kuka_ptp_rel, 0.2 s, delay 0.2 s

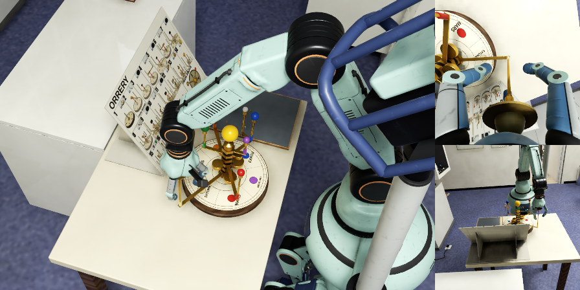R joints -15 19 115 -3 39 -15, 407 113 163, 0 0 -100, 85 53 0, 62, tips 0 -40 146, 34 20 147, -34 20 146. Torso joints 277. Base. Camera 113 698 1265, 19 -54 -82, -92 -38 4

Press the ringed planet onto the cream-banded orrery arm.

PTP_REL {A1 0.03, A2 0.98, A3 -0.16, A4 -0.05, A5 -0.76, A6 0.03}
GRIP(62.8)
